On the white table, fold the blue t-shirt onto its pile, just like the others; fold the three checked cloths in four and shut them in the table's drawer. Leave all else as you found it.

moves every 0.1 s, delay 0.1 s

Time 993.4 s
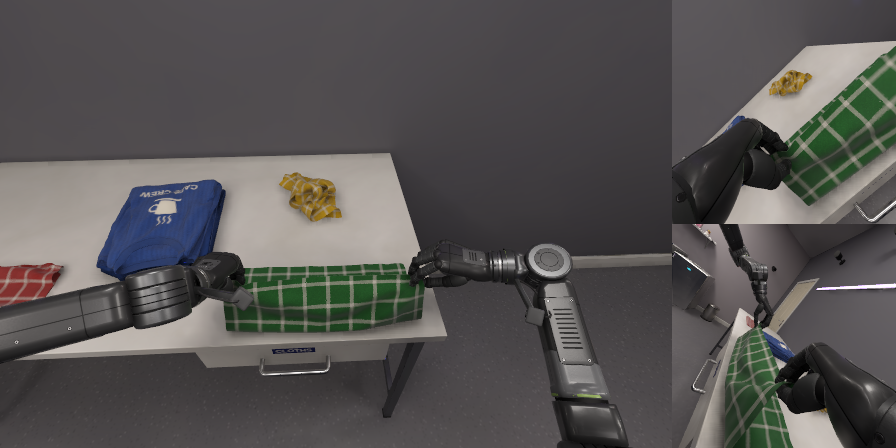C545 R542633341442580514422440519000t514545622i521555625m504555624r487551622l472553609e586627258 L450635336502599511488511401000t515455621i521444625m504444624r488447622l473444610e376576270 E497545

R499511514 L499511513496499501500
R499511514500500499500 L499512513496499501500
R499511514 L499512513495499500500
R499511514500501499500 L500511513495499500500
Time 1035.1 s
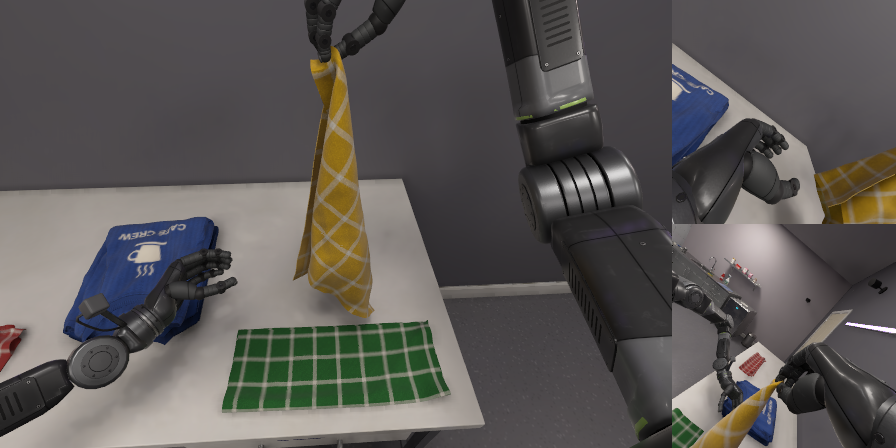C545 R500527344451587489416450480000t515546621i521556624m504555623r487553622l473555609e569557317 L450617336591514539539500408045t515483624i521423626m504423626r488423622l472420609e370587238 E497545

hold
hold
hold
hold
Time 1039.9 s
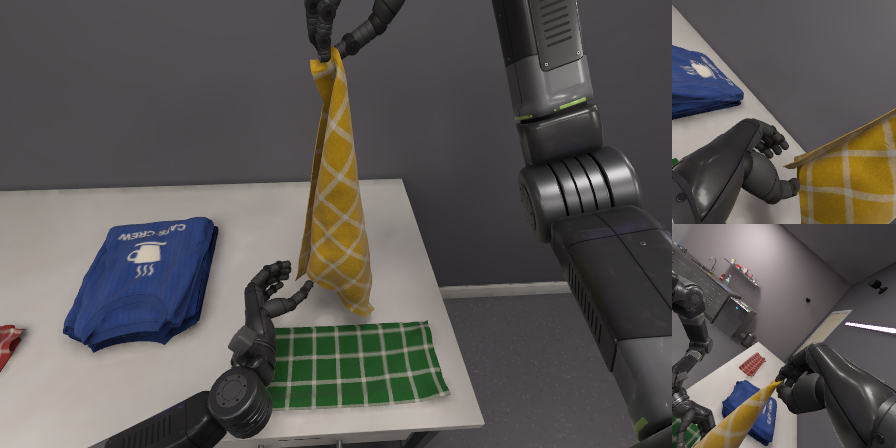C545 R500527344451586489416450481000t515546621i521556624m504555623r487553622l473555609e568557317 L482620335566514574575500433045t515483624i521423626m504424626r488423622l472421609e401621247 E497545

L501495507
L501495506
L501496504
hold
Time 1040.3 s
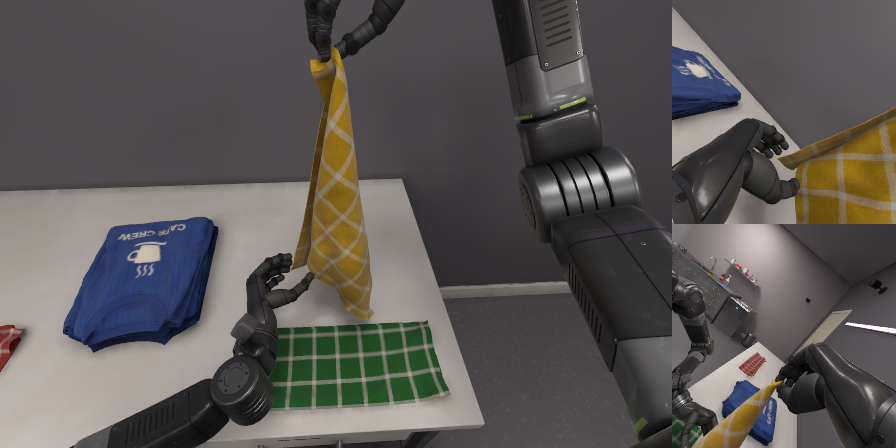C545 R500527344451586489416450480000t515546621i521556624m504555623r487553622l473555609e568557317 L482619338566514574574500433045t515483624i521423626m504424626r488423622l472421609e401621250 E497545

hold
hold
hold
hold
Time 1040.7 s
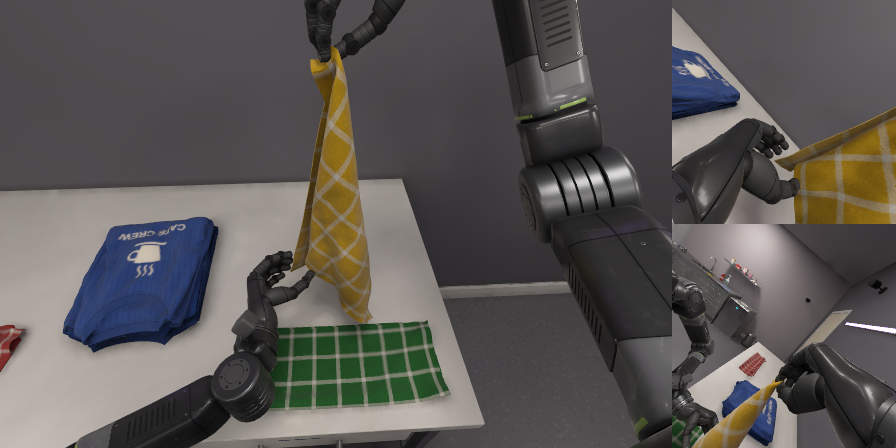C545 R500527344451586489416450480000t515546621i521556624m504555623r487553622l473555609e568557317 L482618339566514574575500433045t515483624i521423626m504424626r488423622l472421609e402621250 E497545

hold
hold
hold
hold
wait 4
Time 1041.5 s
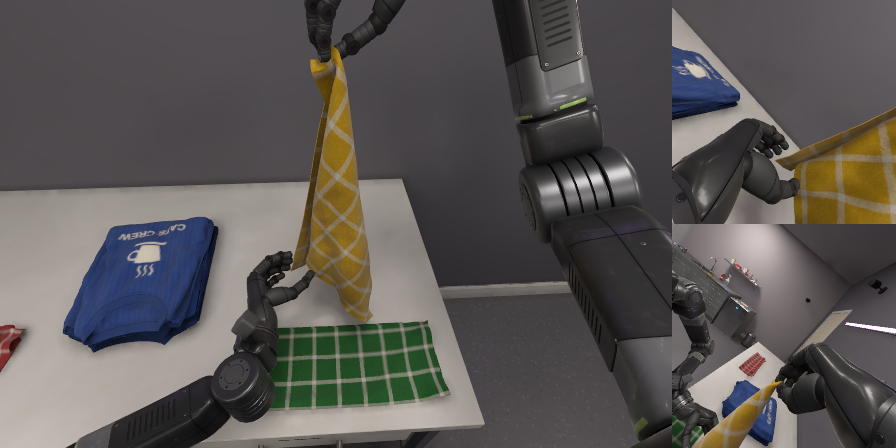C545 R500527344451586489416450481000t515546621i521556624m504555623r487553622l473555609e568557317 L482618339566514574575500433045t515483624i521423626m504424626r488423622l472421609e402621250 E497545

hold
hold
hold
hold
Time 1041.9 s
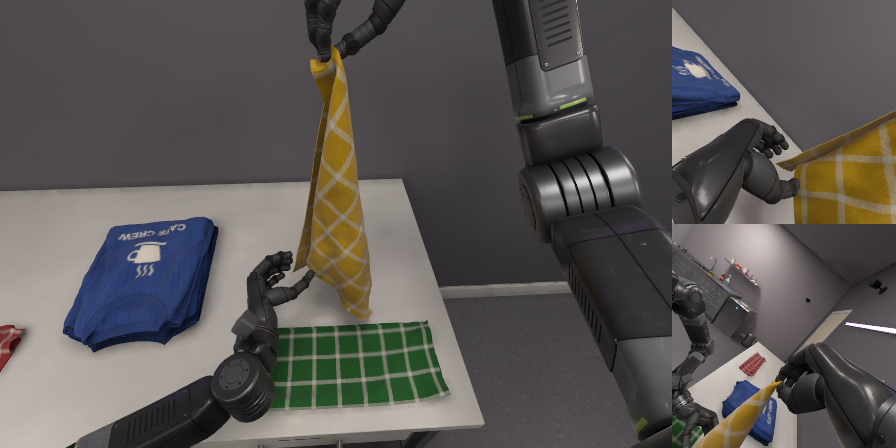C545 R500527344451586489416450480000t515546621i521556624m504555623r487553622l473555609e568557317 L482618339566514574575500433045t515483624i521423626m504424626r488423622l472421609e402621250 E497545

hold
hold
hold
L499499499
L497499499
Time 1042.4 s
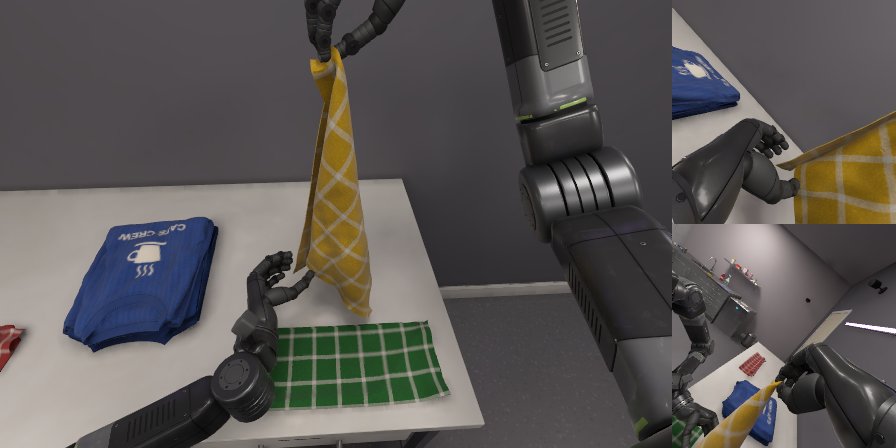C545 R500527344451586489416450480000t515546621i521556624m504555623r487553622l473555609e568557317 L482618339566514574575500433045t515483624i521423626m504424626r488423622l472421609e402621250 E497545

L496499499
L496500499
L497500500
L497499500
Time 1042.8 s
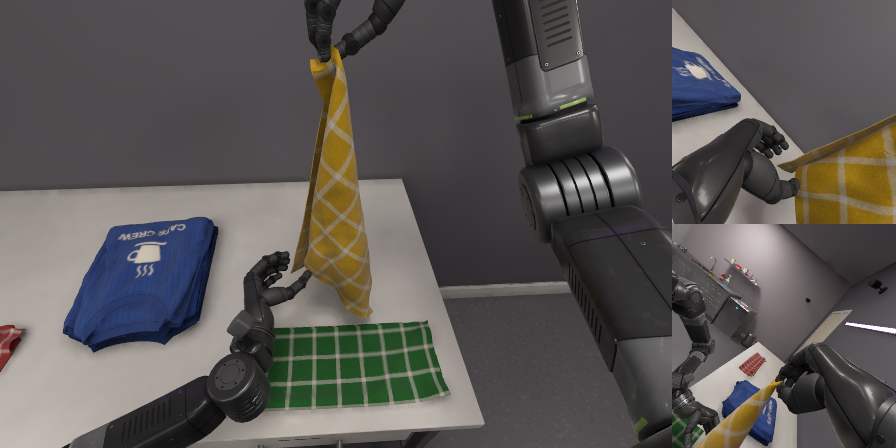C545 R500527344451586489416450480000t515546621i521556624m504555623r487553622l473555609e568557317 L480619339566514574574500433045t515483624i521423626m504424626r488423622l472421609e400620250 E497545

L497499500
L497499499
L498499499
L499499499
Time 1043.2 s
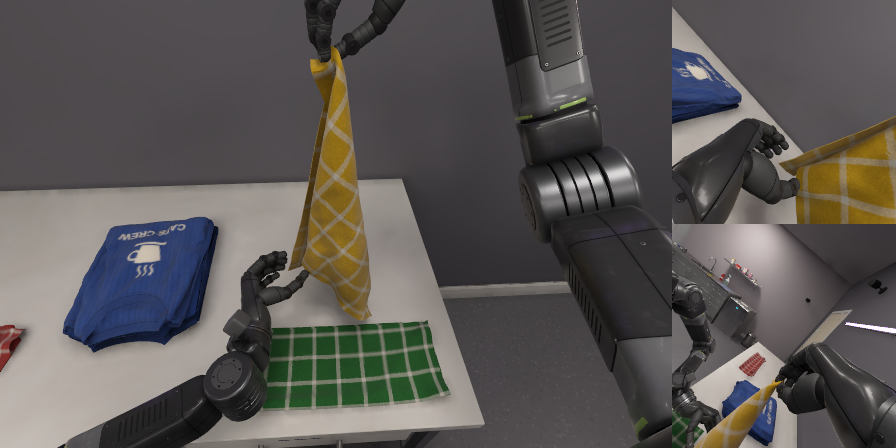C545 R500527344451586489416450480000t515546621i521556624m504555623r487553622l473555609e568557317 L479619339566514574575500433045t515483624i521423626m504424626r488423622l472421609e399620250 E497545

hold
hold
hold
hold
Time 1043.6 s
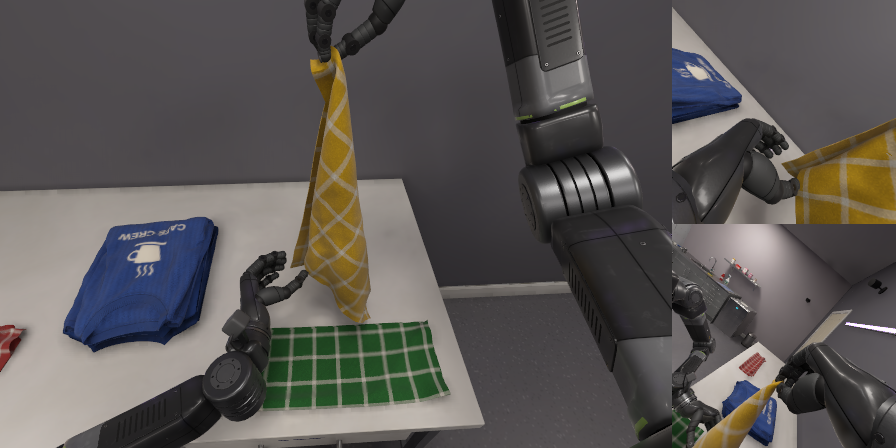C545 R500527344451586489416450480000t515546621i521556624m504555623r487553622l473555609e568557317 L479619339566514574575500433045t515483624i521423626m504424626r488423622l472421609e399619249 E497545

hold
hold
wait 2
L501501498
L501503497
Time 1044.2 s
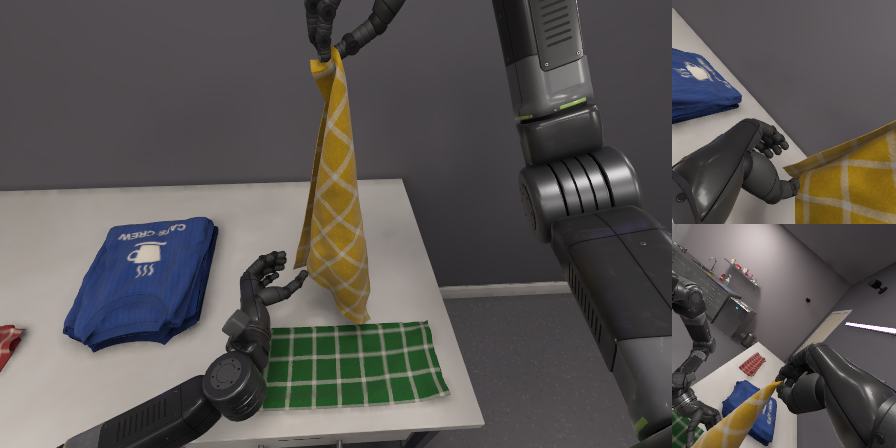C545 R500527344451586489416450480000t515546621i521556624m504555623r487553622l473555609e568557317 L479619339566514574575500433045t515483624i521423626m504424626r488423622l472421609e399619249 E497545

L501505496
L501505496
L501505496
L501505496
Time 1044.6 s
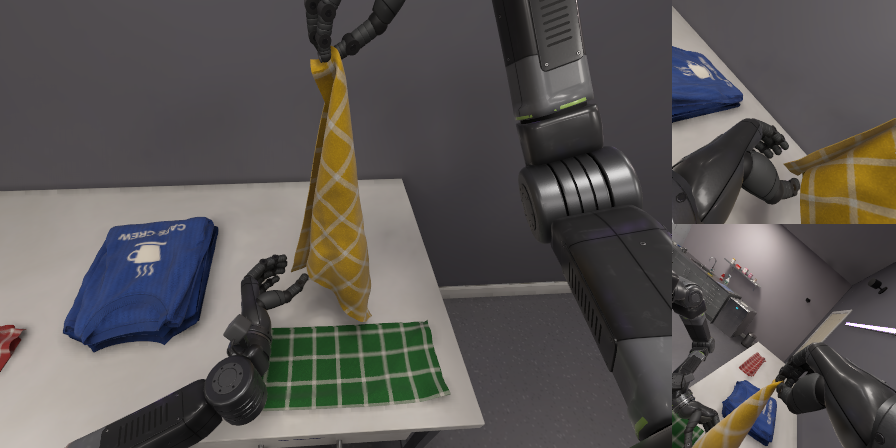C545 R500527344451586489416450480000t515546621i521556624m504555623r487553622l473555609e568557317 L479621338566514574575500433045t515483624i521423626m504424626r488423622l472421609e399620248 E497545

L501505496
L502504496
L502504497
L501505497
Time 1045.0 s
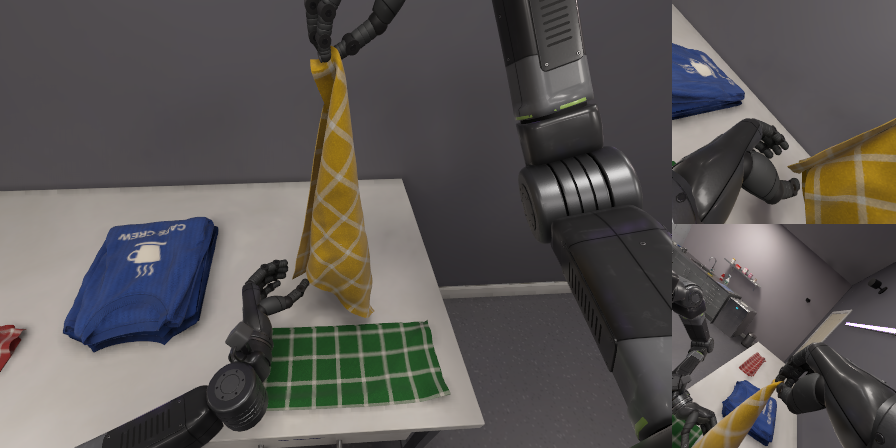C545 R500527344451586489416450480000t515546621i521556624m504555623r487553622l473555609e568557317 L480623337566514574574500433045t515483624i521423626m504424626r488423622l472421609e400621247 E497545

L501505496
L501504496
L502504496
L502504496
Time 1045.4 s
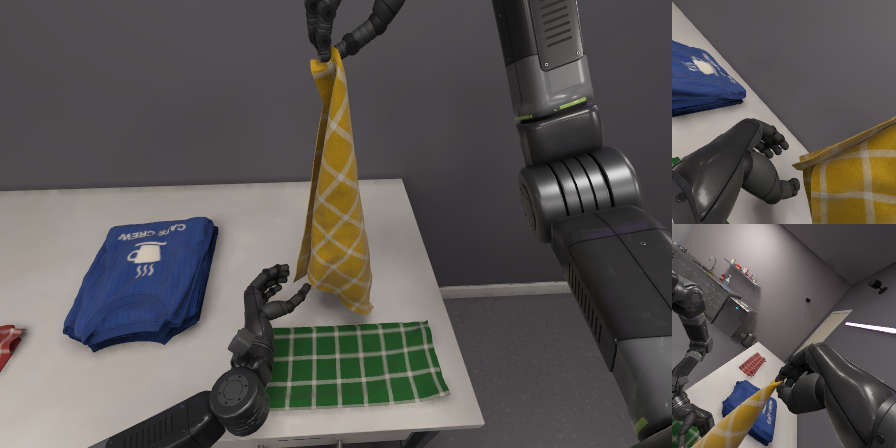C545 R500527344451586489416450481000t515546621i521556624m504555623r487553622l473555609e568557317 L480625336566514574575500433045t515483624i521423626m504424626r488423622l472421609e400621246 E497545

hold
hold
L500499499
hold
